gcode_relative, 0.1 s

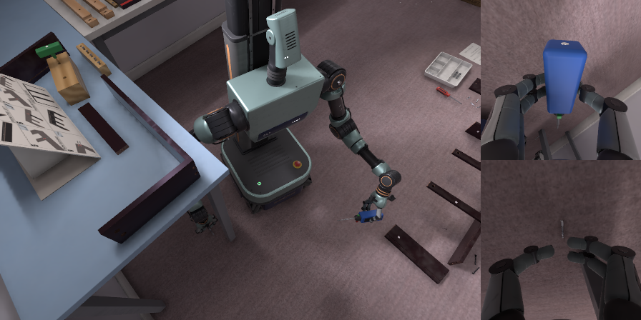R 179 -460 106, 0 0 -100, -19 98 0, 17, tips 0 -18 129, 12 17 131, -12 17 131. L 547 279 218, 31 -36 -88, 85 -30 43, 35, tips 0 27 145, 12 -25 146, -12 -25 146. Base. Camera 636 -402 1513, -46 18 -87, 46 89 -6

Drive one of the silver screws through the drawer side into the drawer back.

T1 G91 G1 X0.7 Y0.3 Z-1.7 A0.0 B0.0 C0.0 S17.5
T2 G91 G1 X0.0 Y0.0 Z0.0 A0.0 B0.0 C0.0 S20.1
